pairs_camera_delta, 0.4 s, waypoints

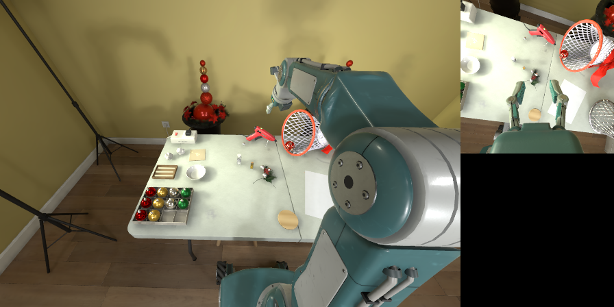R 169 -168 620, 2 19 98, 96 -29 4, 40. Base. Head 0 45. Camera 746, 0 -71 -70

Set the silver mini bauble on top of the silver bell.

position x=-35 y=-13 z=+140 rotation rx=+1.7 ry=-10.8 rz=-1.2 | base forward=+0 left=+0 turn_left=+0.0
